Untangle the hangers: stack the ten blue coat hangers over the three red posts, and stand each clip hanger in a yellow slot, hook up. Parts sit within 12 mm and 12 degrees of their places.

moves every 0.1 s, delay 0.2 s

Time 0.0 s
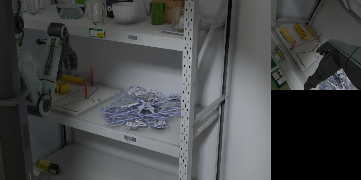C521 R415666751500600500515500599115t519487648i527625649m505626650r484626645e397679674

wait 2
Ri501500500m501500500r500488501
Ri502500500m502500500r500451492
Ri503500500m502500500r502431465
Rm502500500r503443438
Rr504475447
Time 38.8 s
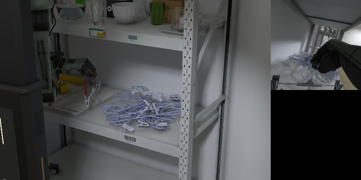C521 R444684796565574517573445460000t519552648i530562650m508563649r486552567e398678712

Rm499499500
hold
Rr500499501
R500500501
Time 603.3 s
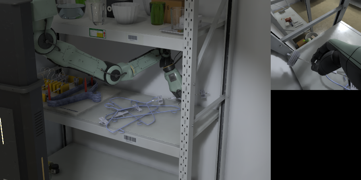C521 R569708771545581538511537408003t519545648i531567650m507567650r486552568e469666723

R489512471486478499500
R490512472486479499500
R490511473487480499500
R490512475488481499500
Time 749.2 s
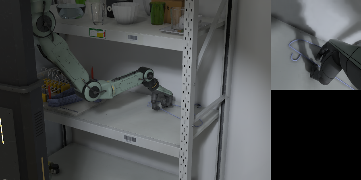C521 R537731783500600500581500558006t522538628i524574630m508553589r487549580e448674707

hold
Rt500504501i500497501
Rt500505501i500496501
Rt500505500i500496501
Rt500504499i501495500
Ri501495500
Rt500503500i501495500
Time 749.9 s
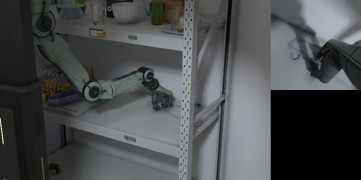C521 R537731783500600500581500558000t522543629i524570630m508553589r487549580e448674707

R499500500t500503500i500496500
Rt500504500
Rt500500499i499500500
Rt501505497i501495497m500500498r500500498
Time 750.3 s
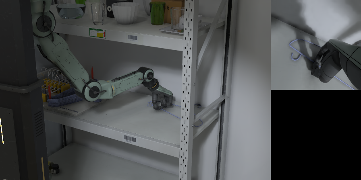C521 R537731783500600500581500558000t522546629i525565630m508553589r487549580e448674707

Rt502510494i502491494m500499496r500500496
Rt502513493i503488493
Rm500500496r500500496
Ri503487493m500500496r500500497
Rm500500496r500500497
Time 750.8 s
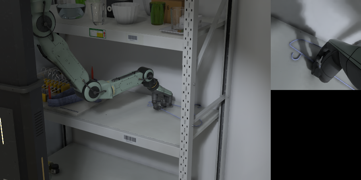C521 R537731783500600500581500558000t522547628i525564630m508552585r487549575e448674707

Rm500500496r500501497
hold
R500498500m500500496r500501497
R499494499
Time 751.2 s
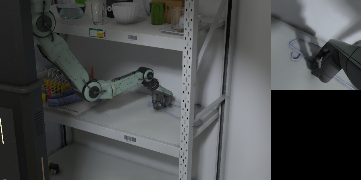C521 R537731783500600500581500558000t522547628i525564631m508552580r487549571e448674707

R496490499m500501497r500501497
R490489500
R484490502500499500500
R479492503500498500500
